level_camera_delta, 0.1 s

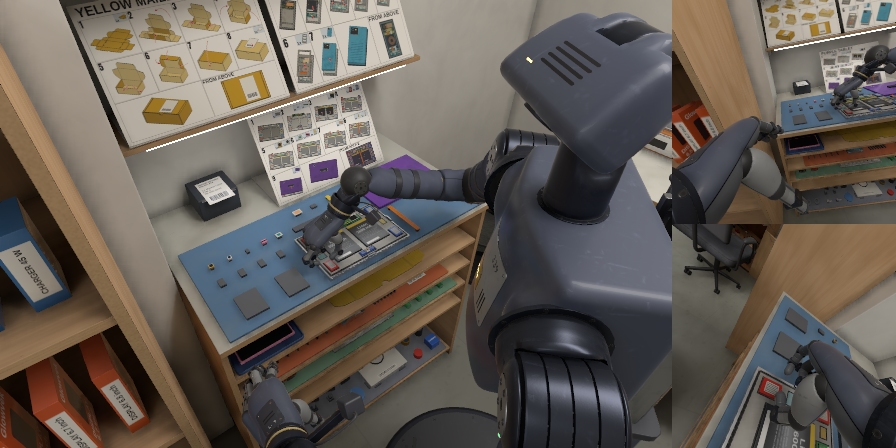R -58 786 757, 0 100 0, -87 0 -50, 16, tips 17 24 108, 17 66 108, 7 45 63, -10 43 56, -22 41 51. L -92 672 354, 16 83 53, 71 28 -64, 96, tips 15 12 123, 21 -106 124, 4 -106 125, -13 -107 122, -28 -104 102. Camera 817, -2 66 75, 100 4 0

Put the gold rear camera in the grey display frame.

R459489502500524500495t501505497i501496499m500499510r500497509l501498508 L499500500500500500500
